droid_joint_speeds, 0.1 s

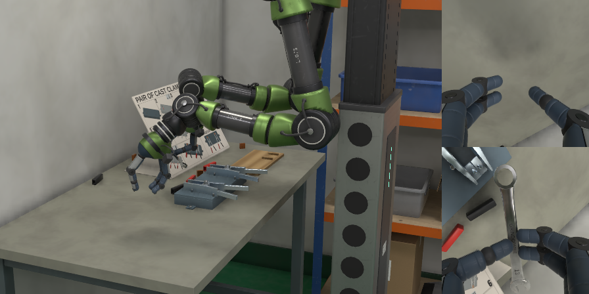R joints -34 4 100 -19 -111 -23, 481 4 928, 44 23 -87, 45 78 43, 4, tips 0 -11 129, 12 10 131, -12 10 131. L joints 2 -23 121 -38 -60 -119, 411 295 928, 25 6 -97, 60 78 20, 34, tips 0 26 146, 12 -25 147, -12 -25 147. Torso joints 739. Base. Camera -484 1830 1549, 39 -88 -28, -92 -40 0

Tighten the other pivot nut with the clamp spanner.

[-0.26, 0.19, -0.23, -0.59, 0.07, -0.82, 1.00, 0.000, 0.000, 0.000, 0.000, 0.000, 0.000, 0.000, 0.000, 0.000, 0.00, 0.00, 0.00, 0.00, 0.00, 0.00, 0.73, 0.000, 0.000, 0.000, 0.000, 0.000, 0.000, 0.000, 0.000, 0.000, 0.000, 0.000, 0.000, 0.00]
